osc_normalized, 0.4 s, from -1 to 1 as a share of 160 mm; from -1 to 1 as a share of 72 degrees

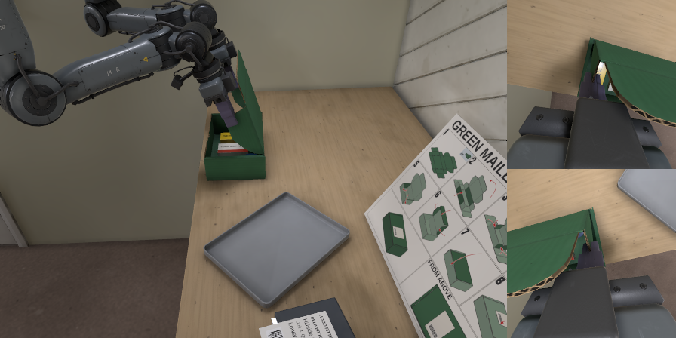R 426 -98 998, 33 -1 -94, -9 -100 -2, 2. L 430 120 998, 33 0 -94, 4 -100 2, 2. Base. Camera 461 -926 1455, 2 80 -59, 100 -4 -3

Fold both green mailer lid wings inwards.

[-0.223, -0.003, -0.304, -0.012, -0.374, 0.003, 0.99, -0.220, 0.014, -0.301, -0.003, -0.375, -0.001, 1.00, 0.000, 0.000, 0.000]
